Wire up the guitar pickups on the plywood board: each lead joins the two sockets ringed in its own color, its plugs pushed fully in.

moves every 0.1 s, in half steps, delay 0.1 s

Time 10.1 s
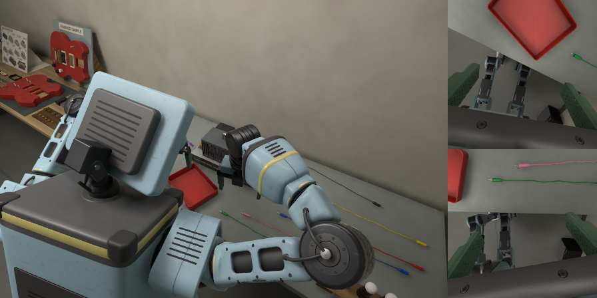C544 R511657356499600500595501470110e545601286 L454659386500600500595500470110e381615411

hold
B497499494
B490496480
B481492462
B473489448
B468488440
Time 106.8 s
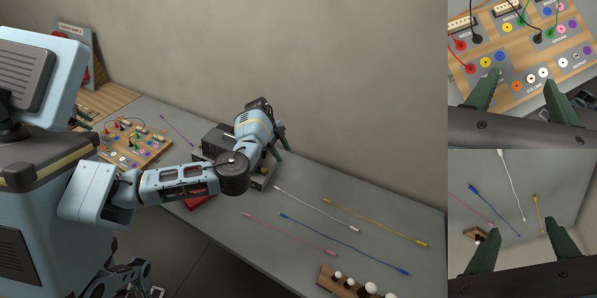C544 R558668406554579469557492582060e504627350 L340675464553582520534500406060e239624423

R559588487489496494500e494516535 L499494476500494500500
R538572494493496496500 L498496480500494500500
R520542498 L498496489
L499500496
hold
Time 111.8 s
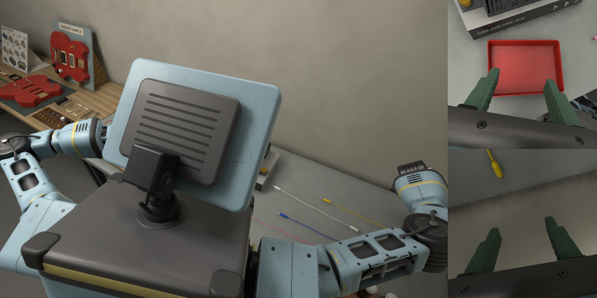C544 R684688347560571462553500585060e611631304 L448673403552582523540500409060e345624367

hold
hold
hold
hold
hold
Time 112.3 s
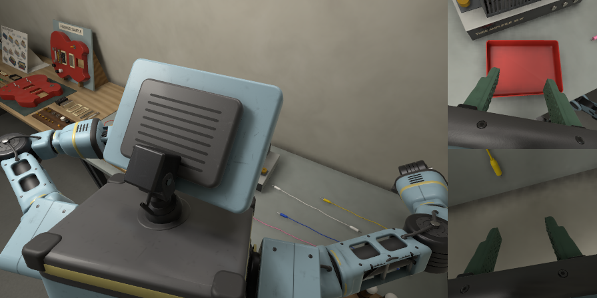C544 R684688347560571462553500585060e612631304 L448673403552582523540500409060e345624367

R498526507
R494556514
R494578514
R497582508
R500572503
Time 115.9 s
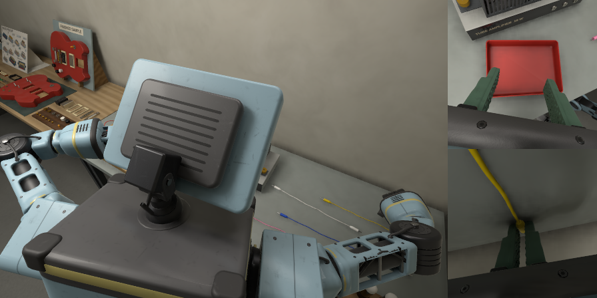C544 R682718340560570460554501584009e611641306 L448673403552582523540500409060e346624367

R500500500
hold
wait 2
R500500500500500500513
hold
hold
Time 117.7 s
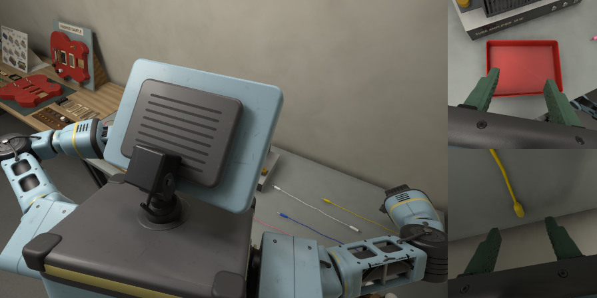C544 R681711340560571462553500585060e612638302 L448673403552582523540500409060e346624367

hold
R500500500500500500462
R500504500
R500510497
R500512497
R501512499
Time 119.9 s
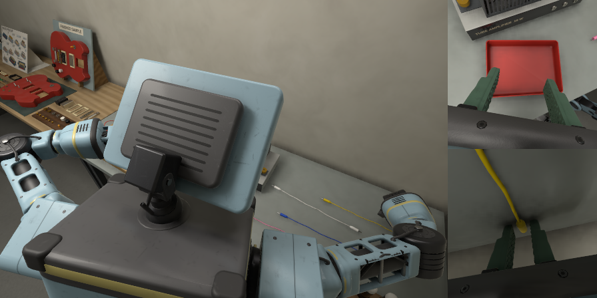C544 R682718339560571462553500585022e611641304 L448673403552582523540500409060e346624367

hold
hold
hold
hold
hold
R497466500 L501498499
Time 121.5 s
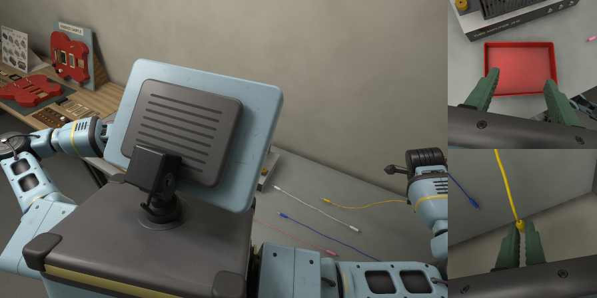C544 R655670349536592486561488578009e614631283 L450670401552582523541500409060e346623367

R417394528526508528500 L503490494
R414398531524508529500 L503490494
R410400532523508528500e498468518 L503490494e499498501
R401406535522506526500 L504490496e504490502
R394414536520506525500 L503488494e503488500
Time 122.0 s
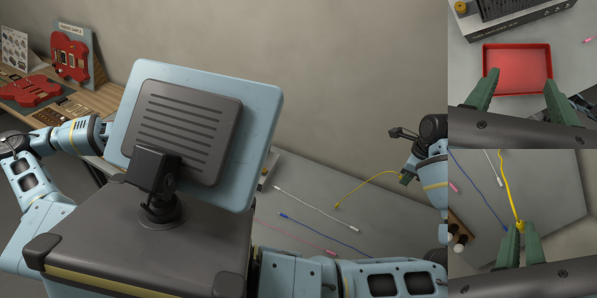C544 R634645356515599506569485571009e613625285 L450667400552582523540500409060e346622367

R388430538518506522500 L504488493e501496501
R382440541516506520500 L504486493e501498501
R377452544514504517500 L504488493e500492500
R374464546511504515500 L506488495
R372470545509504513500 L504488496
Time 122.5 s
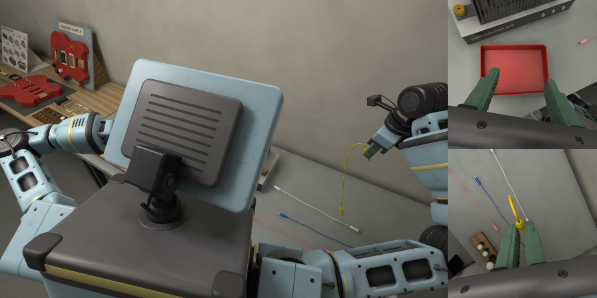C544 R600625368497597523576488564009e612618293 L452663398552582523540500409060e347620367

R372478545507502513500e484466548 L503488494
R372478548508502512500e480460549 L503488494
R371476546508502512500 L503490494
R371476546509502513500 L503490494
R372478548509502513500 L504490496
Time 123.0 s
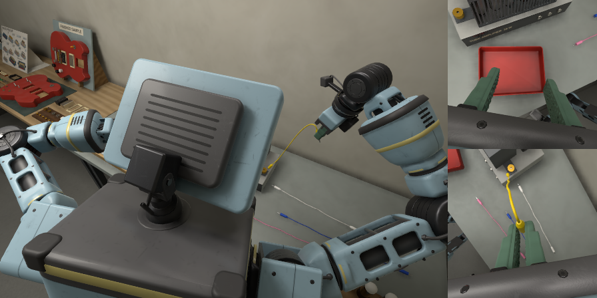C544 R566618381488594530579491561009e607608306 L453660397552582523541500409060e348618367

R372478548508502512500e460460562 L504490496
R372478545508504512500e454456559 L503490497
R372476545508504512500e448460562 L502490496
R372474545509502513500e441464566 L502490496
R374476546507502513500e435468566 L503494494
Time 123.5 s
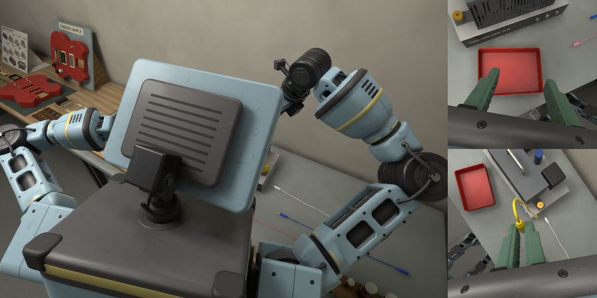C544 R532612393479590538581494558009e596597323 L453658396552582523541500409060e348616368

R374474546508502512500e428466561 L504494496
R372476545508502512500e423466555 L503494497
R375478542508502512500 L500494497
R391478538508502512500 L500494497
R414484531507502510500 L503494497
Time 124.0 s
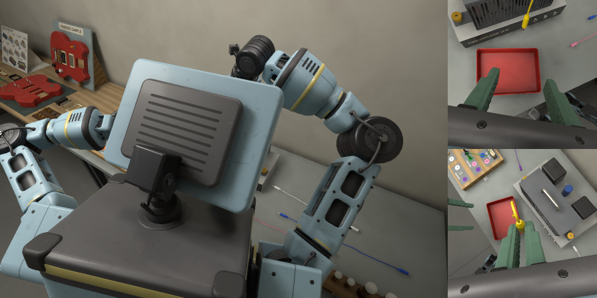C544 R498605405471585544583499556009e575588340 L454656395552582523541500409060e349615368

R454490518
R487496507
hold
R501500499
hold
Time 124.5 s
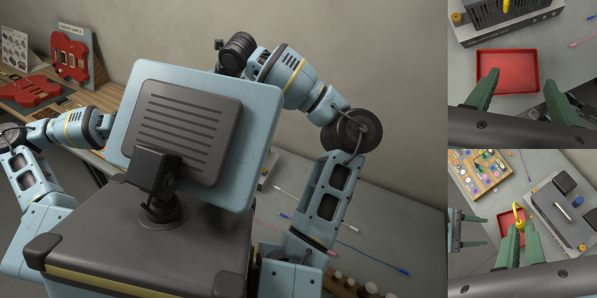C544 R489604409469583547583500556009e567587345 L454655394552582523541500409060e349615368

hold
hold
hold
B500501500
B501504500
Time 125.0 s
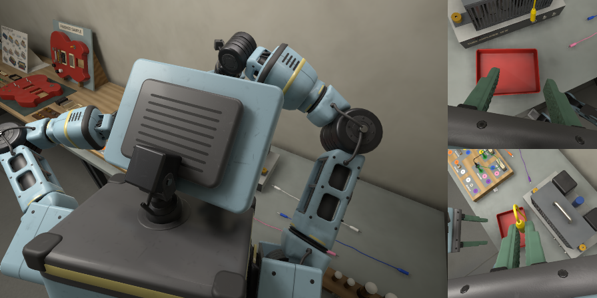C544 R489604409469583546583500556009e567587345 L454655394552582523541500409060e349615368

B502507500
B503509500
B504512500
B504515500
B505518500
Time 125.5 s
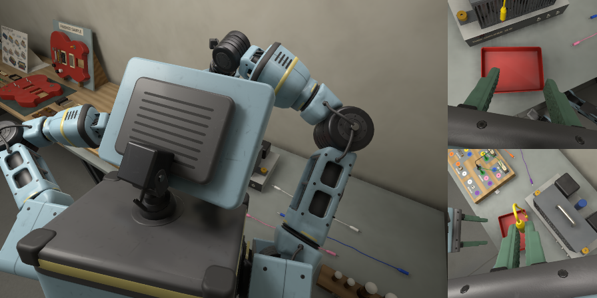C544 R485604411469583546583500556009e564587347 L450655397552582523541500409060e345615370

B506520500
B507522501
B507525501
B508527500
B509529500
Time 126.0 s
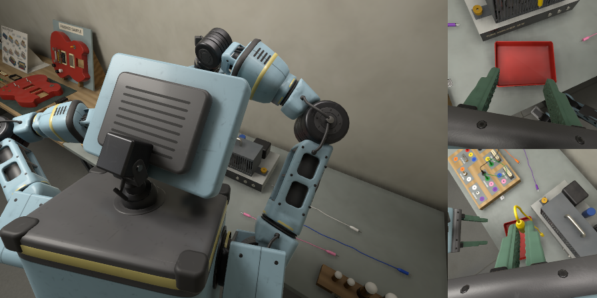C544 R474604417468583546583500556009e553587352 L439655402552582523541500409060e335615375

B509531500
B509532500
B510534500
B511536501
B511537501
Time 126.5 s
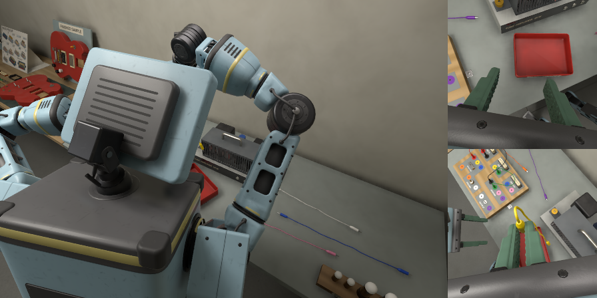C544 R458604425468583546583500556009e537587360 L423655411552582523541500409060e319615383

B511538501
B511539500
B511539500
B512540500
B512540501
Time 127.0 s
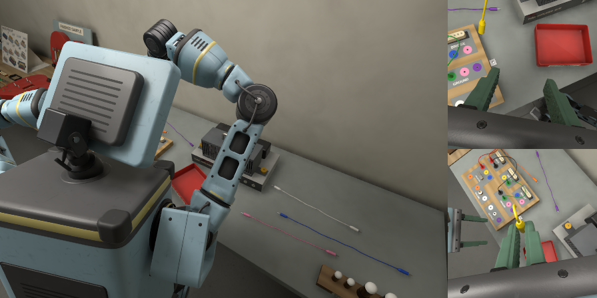C544 R438604435468583546583500556009e518587370 L403655421552582523541500409060e300615393

B512540501
B512540501
B511539500
B511539500
B511538500
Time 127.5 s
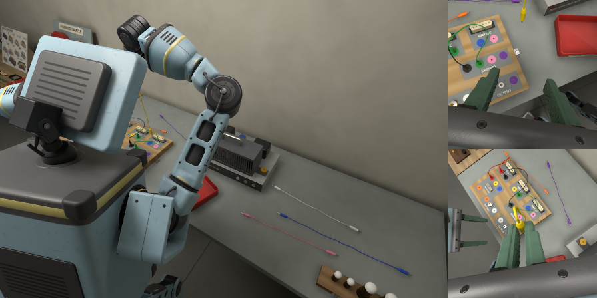C544 R417604446468583546583500556009e498587381 L383655431552582523541500409060e280615403

B511537501
L500500500 B511536501
B511535500
B510534500
B509532500
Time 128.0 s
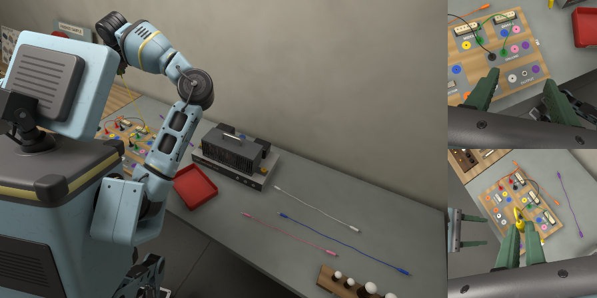C544 R399604455468583546583500556009e479587391 L364655440552582523541500409060e261615412

B508530500
B508528500
B508525501
B507523501
B506521500
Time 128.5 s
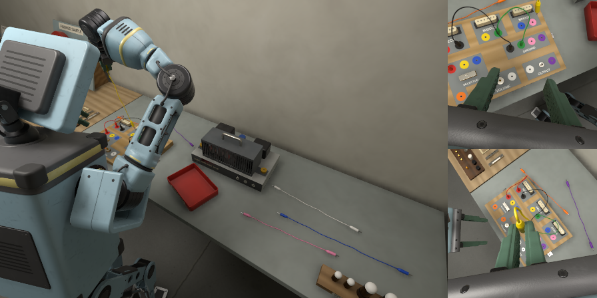C544 R385604462468583546583500556009e465587398 L350655448552582524541500409060e246615420

B505519500
B505516500
B504513500
B503510500
B502508500
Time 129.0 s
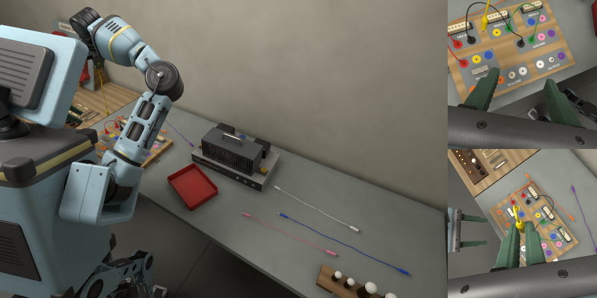C544 R377604466468583546583500556009e456587403 L342655451552582523541500409060e237615424

B502505500
hold
hold
hold
hold
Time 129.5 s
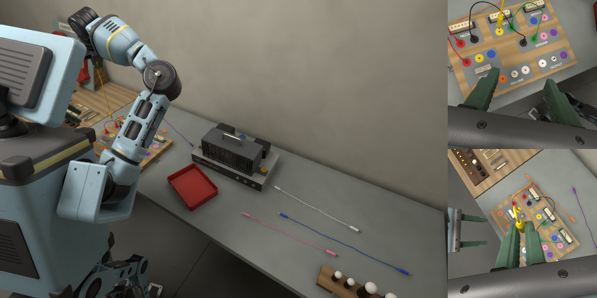C544 R375604467468583546583500556009e453587404 L340655453552582523541500409060e235615425

hold
hold
hold
hold
hold
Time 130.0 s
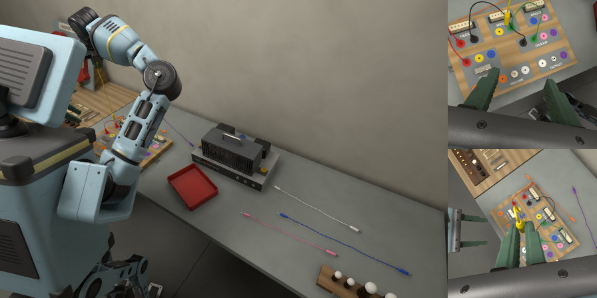C544 R375604467468583546583500556009e454587404 L340655453552582523541500409060e235615425

hold
hold
hold
hold
hold
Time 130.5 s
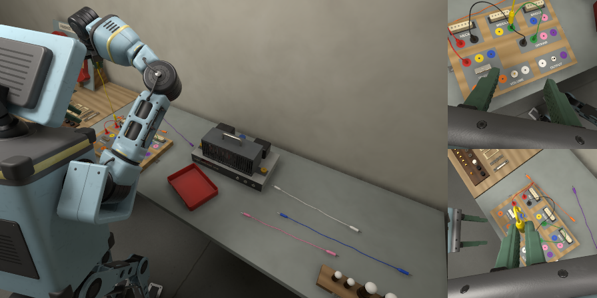C544 R375604467468583546583500556009e454587404 L340655453552582524541500409060e235615425

hold
hold
hold
hold
hold
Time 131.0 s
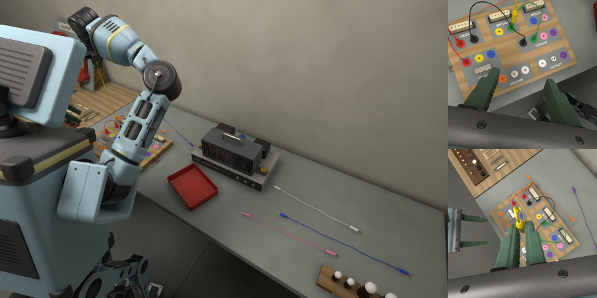C544 R375604467468583546583500556009e454587404 L340655453552582524541500409060e235615425

hold
hold
hold
hold
hold
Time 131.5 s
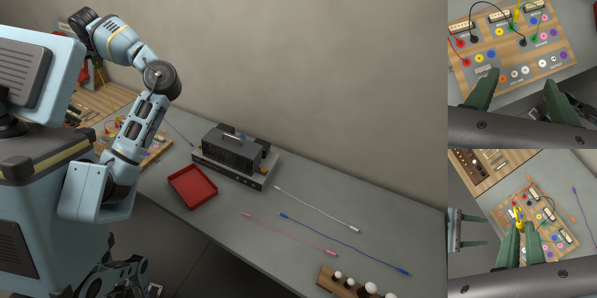C544 R375604467468583546583500556009e454587404 L340655453552582524541500409060e235615425

hold
hold
hold
hold
hold
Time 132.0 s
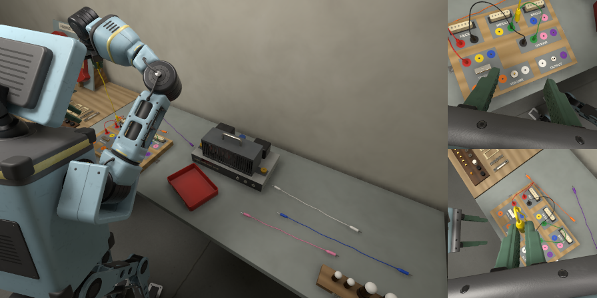C544 R375604467468583546583500556009e454587404 L340655453552582524541500409060e235615425

hold
hold
hold
hold
hold
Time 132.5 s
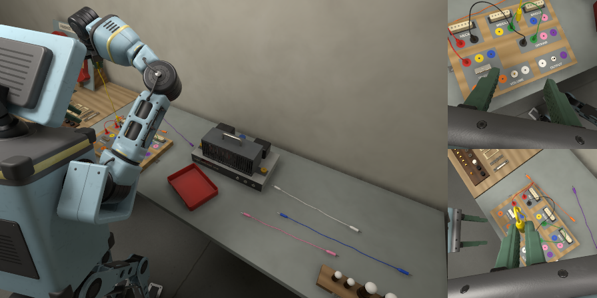C544 R375604467468583546583500556009e454587404 L340655453552582524541500409060e235615425

L519512515500500500490
L543526531
L566540548
L579546558500500500490
L579546558
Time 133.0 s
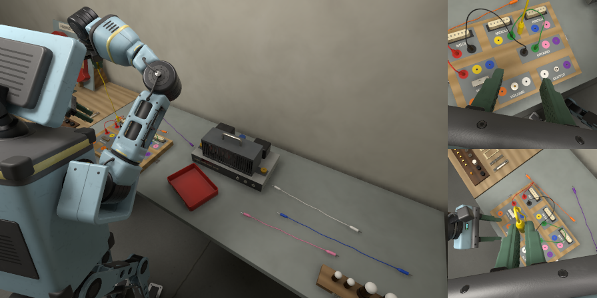C544 R375604467468583546583500556009e454587404 L351662460552582523541500409043e243616433

L573544552e576510547
L562538543501498499500e565506535
L550528533e551510526
L537520523
L526516517
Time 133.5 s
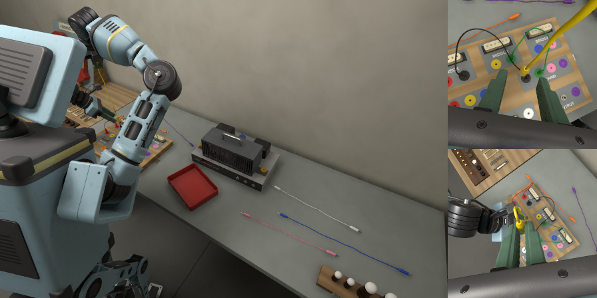C544 R375604467468583546583500556009e454587404 L368672471552582524542500409040e262619444

L514506509
L506502503
hold
hold
L499500499500500500460
hold
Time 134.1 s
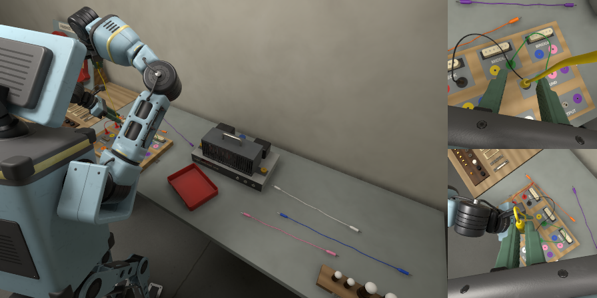C544 R375604467468583546583500556009e454587404 L371673473552582524542500409040e266620446

hold
hold
hold
hold
R499504501 L499500501
R497528511501504501500 L490504507
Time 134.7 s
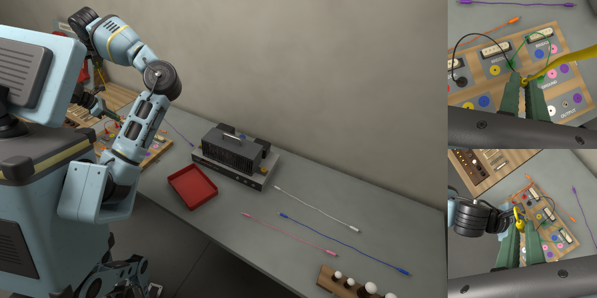C544 R375604467468583546583500556009e454587404 L370673473552582524542500409009e265620446

R495558521504508502500 L481510512
R493588534507510502500 L471516516500498500500
R491606541508514503500e508536520 L465520519500496500500
R488616543507514504500e502538523 L458522523500496500500
R488614543510514505500e496540525 L454524527500496500500
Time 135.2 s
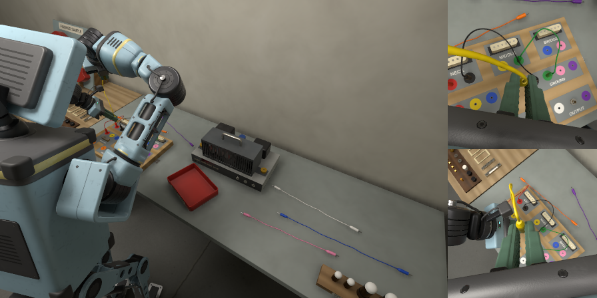C544 R374618473470581551586499551009e455594408 L366676476552582525543500410009e261622444

R488618543510514505500e493546528 L449528528500496500500
R488616543510514505500 L449526528500496500500
R491616541508514506500 L451530526500496500500
R490608536508512506500 L454528527500496500500e476508486
R495604530507510504500 L458532523e481510488
